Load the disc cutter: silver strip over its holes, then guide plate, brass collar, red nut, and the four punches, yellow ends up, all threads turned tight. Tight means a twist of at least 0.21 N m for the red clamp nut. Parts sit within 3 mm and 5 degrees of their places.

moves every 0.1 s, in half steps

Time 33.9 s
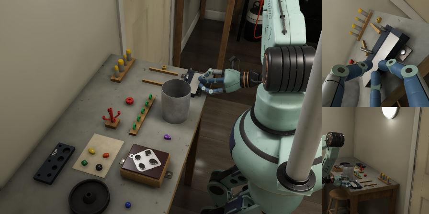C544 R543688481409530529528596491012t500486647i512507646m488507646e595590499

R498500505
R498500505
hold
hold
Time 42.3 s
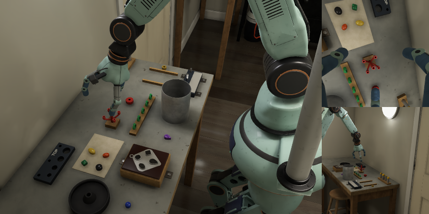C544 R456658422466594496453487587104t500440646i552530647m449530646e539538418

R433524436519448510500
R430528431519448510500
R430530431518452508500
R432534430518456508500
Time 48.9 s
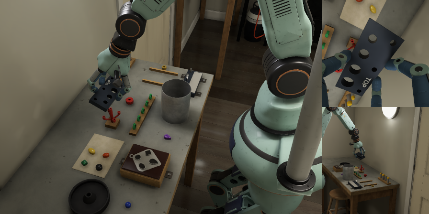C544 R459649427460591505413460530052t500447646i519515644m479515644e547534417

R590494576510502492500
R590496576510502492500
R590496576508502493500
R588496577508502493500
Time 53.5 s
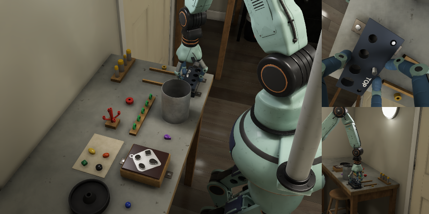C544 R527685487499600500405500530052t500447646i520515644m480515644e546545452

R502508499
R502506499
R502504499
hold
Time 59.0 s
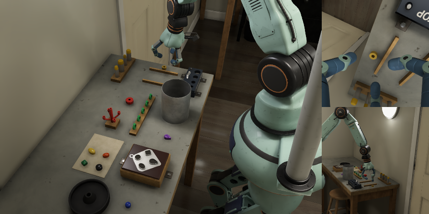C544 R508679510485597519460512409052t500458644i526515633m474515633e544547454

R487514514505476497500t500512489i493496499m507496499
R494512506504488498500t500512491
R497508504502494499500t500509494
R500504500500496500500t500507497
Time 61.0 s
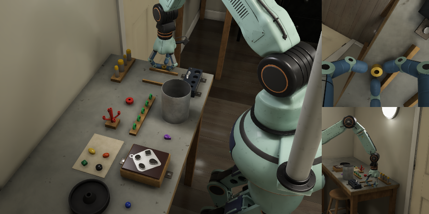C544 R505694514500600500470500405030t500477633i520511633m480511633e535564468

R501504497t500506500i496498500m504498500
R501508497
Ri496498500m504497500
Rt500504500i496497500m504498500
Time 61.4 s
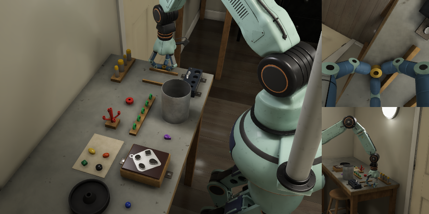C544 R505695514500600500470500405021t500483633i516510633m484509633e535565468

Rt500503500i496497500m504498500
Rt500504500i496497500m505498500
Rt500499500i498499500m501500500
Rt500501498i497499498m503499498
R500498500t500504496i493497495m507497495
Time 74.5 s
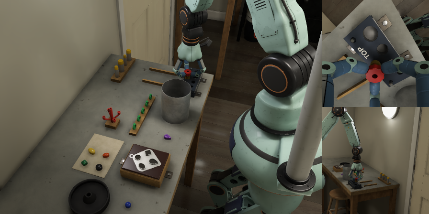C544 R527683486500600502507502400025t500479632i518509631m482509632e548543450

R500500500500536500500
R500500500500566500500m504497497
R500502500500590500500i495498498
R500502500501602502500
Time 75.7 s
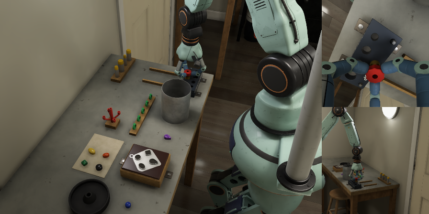C544 R527683487500600502407500537024t500480632i518509632m482509632e547543450

R502500499499606503500
R501500497501602502500
R499500498501604502500
R502500499501604502500
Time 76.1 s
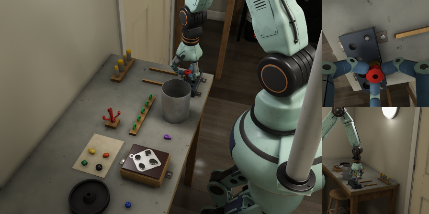C544 R527683487500600502461498592024t500480632i518509632m482510632e547543450

R502500499501604502500
R499500498499602503500
R499500498499604503500
R501500497500604500500
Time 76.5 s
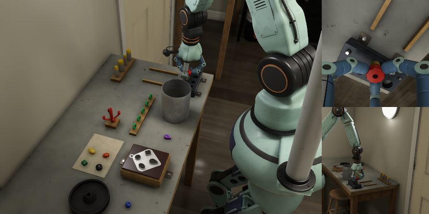C544 R527683487500600501537499593024t500480632i518509632m482509632e548543450

R499500498500604500500
R499500498501604502500
R499500498501604502500
R499500498501604502500
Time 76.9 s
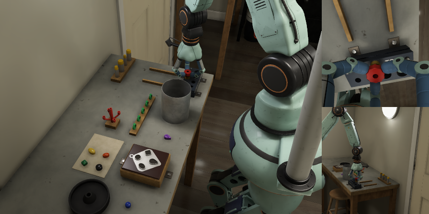C544 R527683487500600502592500539024t500480632i518509632m483510632e547543450

R499500498501604502500
R499500498500602500500
R499500498500604500500
R500500500501604502500
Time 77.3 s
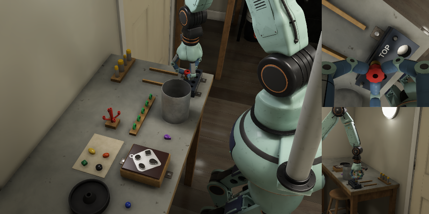C544 R527683486500600501593500463024t500480632i518509632m483509632e547543450

R500500500501596502500
R499500498500560500500
R499500498500522500500
hold
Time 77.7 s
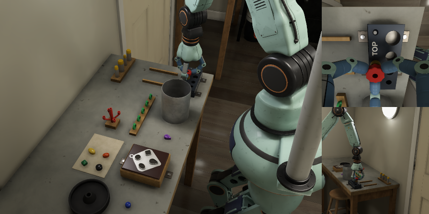C544 R527683486500600502566501425024t500479632i518508632m483509632e547543450

Ri492497496m505494496
R500500500t500503498i494498497m504496497
R500500500500498500500t500501499i498499499m501499499
R500500500500496500500t500499500i501500500m499501500
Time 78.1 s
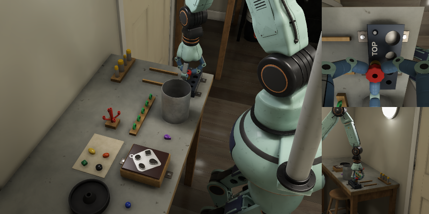C544 R527683486500600502567501425025t500479632i518509632m482509632e547543450

R500500500500492500500t500497500i503502500m498502500
R498500501500490500500t500497500i503502500m498502500
R498500501500480500500
R500500500499462498500m498501500
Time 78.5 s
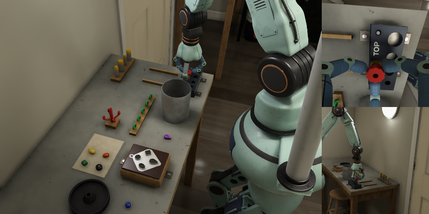C544 R527683486500600502573501432031t500476632i521510632m480511632e547543450

R500500500499434498500i500501500m498501500
R500500500500408500500i500502500
R500500500500398500500
R500500500502396499500
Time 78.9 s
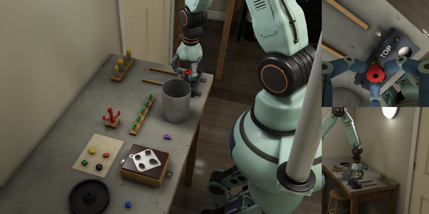C544 R527683486500600501599500488033t500475632i521512632m478512632e547543450

R500500500501394497500
R500500500499392498500
R500500500499394498500
R501500502499394498500
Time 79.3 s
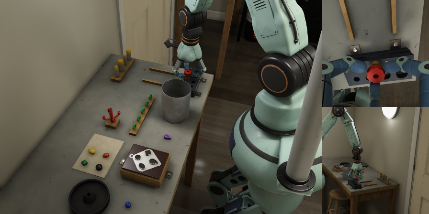C544 R527683486500600502577499563034t500475632i522512632m478512632e547543450

R500500500500396500500
R500502500500392500500
R500500500499394498500
R500500500499396498500
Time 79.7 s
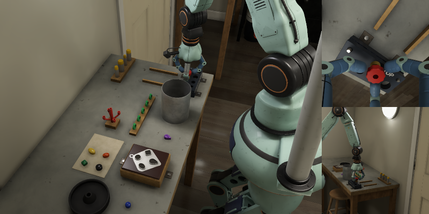C544 R527683486500600502510498600034t500475632i522512632m478512632e547543450

R500500500499394498500
R500500500499394498500
R500500500499392498500
R500500500500394500500
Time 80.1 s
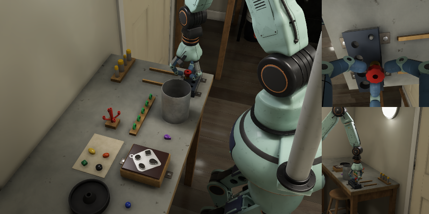C544 R527683486500600501435499576034t500475632i522512632m478512632e547543450

R500500500500396500500
R500500500501392497500
R500502500501394497500
R500502500499396498500
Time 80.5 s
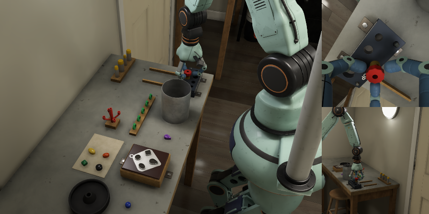C544 R527683486500600502400500506034t500475632i522512632m478512632e547543450

R500500500499394498500
R500500500500392500500
R500500500500396500500
R500500500499394498500
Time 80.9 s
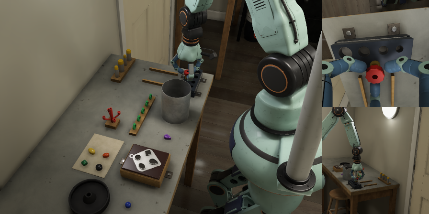C544 R527683486500600502426501433034t500475632i522512632m478512632e547543450

R500500500501394497500
R500500500502392499500
R500500500499394498500
R500500500499400498500
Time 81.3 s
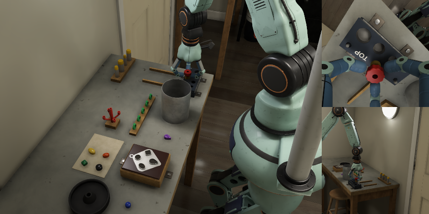C544 R527683486500600502497502400034t500475632i522512632m478512632e547543450

R500500500500440500500
R500500500500476500500
hold
hold
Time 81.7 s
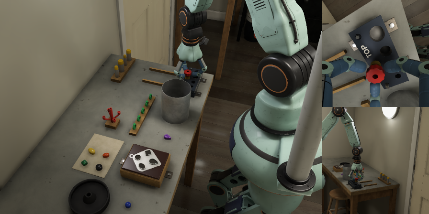C544 R527683486500600502525501403034t500475632i522512632m478512632e547544450

R500500500500504500500t500505500i496498500m504498500
R500500500500506500500
R500500500500506500500t500505500
R500500500500510500500t500499500i496498500m504498500
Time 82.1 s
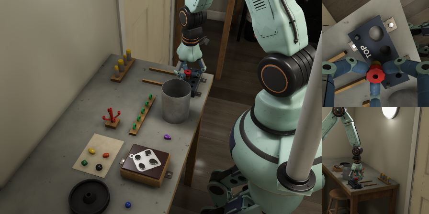C544 R527683487500600502522501402027t500479633i519511632m481510632e547544450

R500500500500522500500t500499500i499500500m501500500
R500500500500538500500t500501498i496498498m503498498
R500500500501566502500t500505497i494497496m506496496
R500500500501592502500t500506497i492496495m507495495
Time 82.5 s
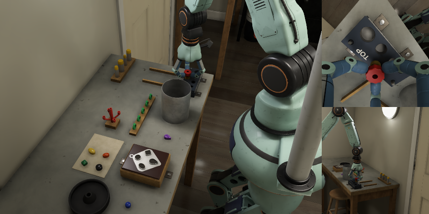C544 R527683486500600502491502400026t500478632i518510632m483510632e547543450

R500500500501604502500
R500500500501606502500
R500498500498606501500m506495496
R500498500498604501500
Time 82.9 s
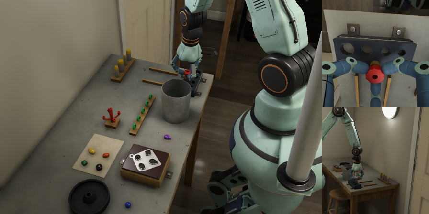C544 R527683486500600502423501436025t500479632i517510632m483510632e547544450

R500500500501606502500
R500498500501608502500
R500498500501608502500
R500500500501606502500
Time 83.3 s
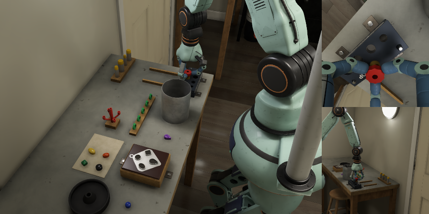C544 R527683487500600502401500511025t500479632i517510632m483510632e547544450

R502498499499606503500
R502498499499606503500
R500500500500606500500
R500498500500606500500
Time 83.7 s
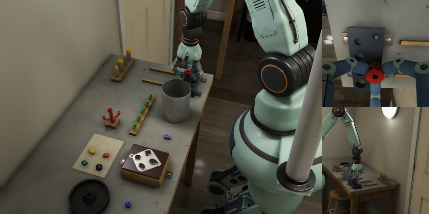C544 R527683487500600502438499579025t500479632i517510632m483510632e547544450

R500498500501608502500
R502498499501608502500
R502498499501606502500m506494496
R499498498501608502500
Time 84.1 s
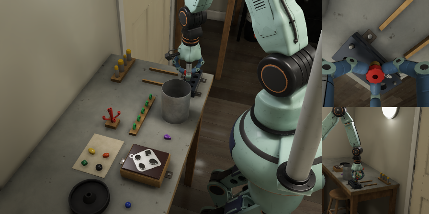C544 R527683487500600502514498599025t500479632i517510632m483510632e547544450

R499498498501608502500
R500498500501604502500
R500498500501606502500
R499498498501608502500
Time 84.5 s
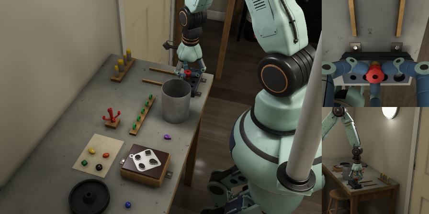C544 R527683487500600502581499559025t500479632i517510632m482510632e547544450

R499498498501608502500
R499498498501608502500
R500498500501608502500
R500498500501606502500
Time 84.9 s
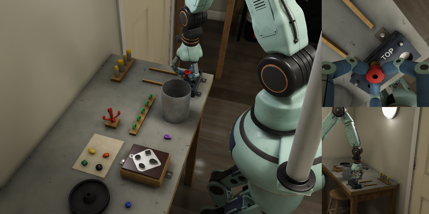C544 R527683487500600502599500483025t500479632i517510632m482510632e547544450

R499498498500608500500
R499498498500600500500
R500498500500562500500
R500498500500522500500
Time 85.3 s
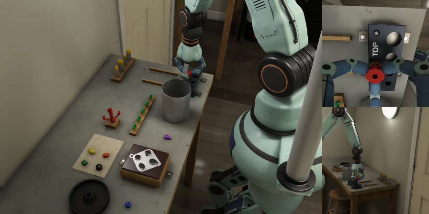C544 R527683486500600501567501426025t500479632i517510632m483509632e547544450

Rt500503498i495496496m505495496
Rt500502499i496497498m504496497
hold
hold
R498498501i496497497
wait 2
R498498501500498500500t500502499i498499498m502498498
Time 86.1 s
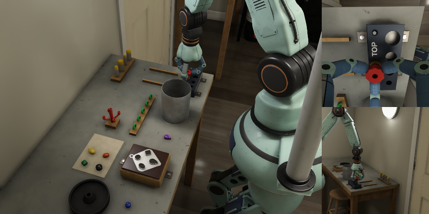C544 R527683486500600501566501425025t500479632i518510632m482509632e547544450

R498498501500496500500t500501500i499500500m501500500
R498498501500494500500t500498500i502501500m498501500
R500498500500490500500t500496500i503501500m497502500
R500498500500478500500
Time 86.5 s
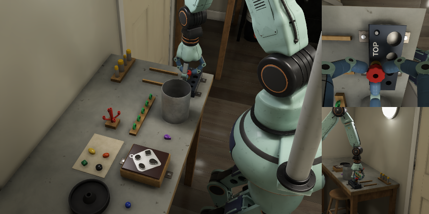C544 R527683487500600502569501428029t500477632i520511633m481511632e547543450

R500500500500462500500t500498500m498501500
R500500500500434500500i501501500
R500500500499408498500m499501500
R500500500499396498500
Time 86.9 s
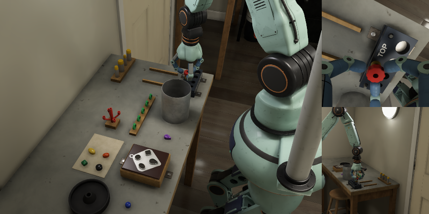C544 R527683487500600502595500467033t500475632i521512633m479512632e547543450

R500502500500392500500
R500502500500392500500
R500500500501394497500
R500500500501394497500
